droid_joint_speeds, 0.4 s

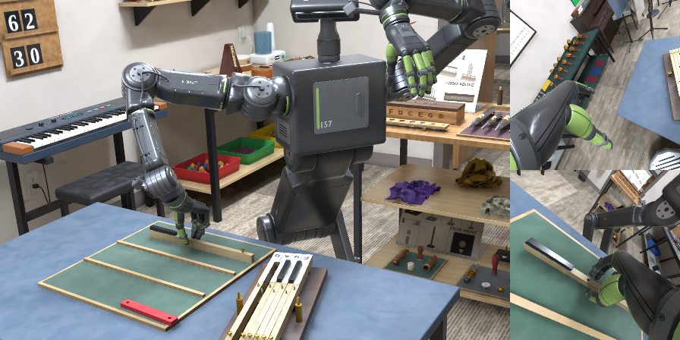R joints 43 110 -87 114 120 -71 -140, 114 -452 839, 0 0 -100, -62 79 0, 25, tips 15 27 124, 23 67 125, 6 67 125, -10 40 66, -22 39 60. L joints 129 17 -84 95 92 -97 78, 427 -4 1251, 0 0 -100, -100 0 0, 96, tips 15 12 123, 21 -106 124, 4 -106 125, -13 -107 122, -28 -104 102. Torso joints 417. Base. Camera 1712 -742 1556, -91 27 -32, 30 95 -5

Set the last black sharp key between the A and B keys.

[-0.01, -0.02, -0.03, -0.02, -0.01, 0.05, -0.02, 0.77, 0.001, 0.011, 0.000, -0.002, -0.008, 0.000, -0.002, -0.009, 0.000, 0.000, 0.000, 0.000, 0.000, 0.000, 0.000, 0.00, 0.00, 0.00, 0.00, 0.00, 0.00, 0.00, 0.00, 0.000, 0.000, 0.000, 0.000, 0.000, 0.000, 0.000, 0.000, 0.000, 0.000, 0.000, 0.000, 0.000, 0.000, 0.000, 0.000, 0.000, 0.000, 0.000]
